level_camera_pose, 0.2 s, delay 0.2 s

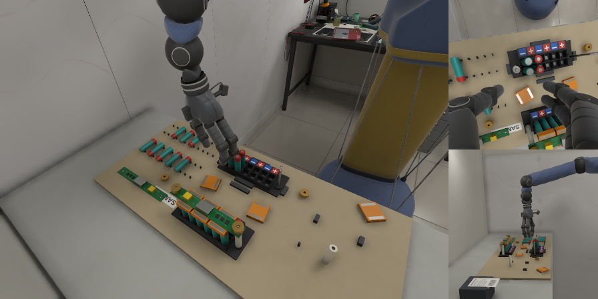R -45 416 460, 16 99 -4, 63 -13 -77, 75, tips 0 -50 177, 15 48 178, -15 48 178. Base. Camera 529, -3 67 74, 100 5 0
R489604365516599496563487423075t500500500i500500500m500500500 B500500500

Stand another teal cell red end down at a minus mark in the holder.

R482607367521597491537483408075
